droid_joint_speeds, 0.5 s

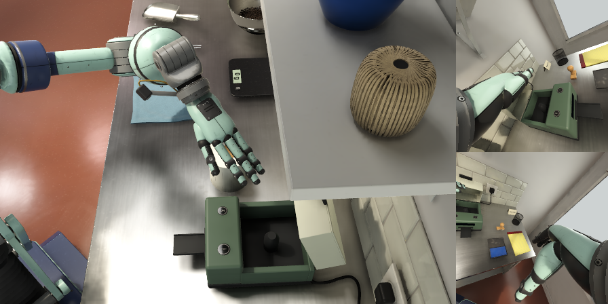R joints 136 14 -85 110 -80 94 -84, 382 46 407, 0 0 -100, 100 0 0, 96, tips 15 -12 123, 21 106 124, 4 106 125, -13 107 122. L joints 18 66 11 111 69 -78 8, 520 460 221, 18 -1 -98, -97 15 -18, 31, tips 55 -104 74, 27 -145 95, 5 -154 102, -18 -142 101. Torso joints 460. Camera 915 84 923, -44 45 -78, 73 68 -2

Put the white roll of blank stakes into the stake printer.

[0.00, 0.00, 0.00, 0.00, 0.00, 0.00, 0.00, 0.00, 0.000, 0.000, 0.000, 0.000, 0.000, 0.000, 0.000, 0.000, 0.000, 0.000, 0.000, 0.000, -0.62, -0.13, 0.65, 0.22, 0.01, -0.03, -0.79, 0.68, 0.000, 0.000, 0.000, 0.000, 0.000, 0.000, 0.000, 0.000, 0.000, 0.000, 0.000, 0.000, 0.000]
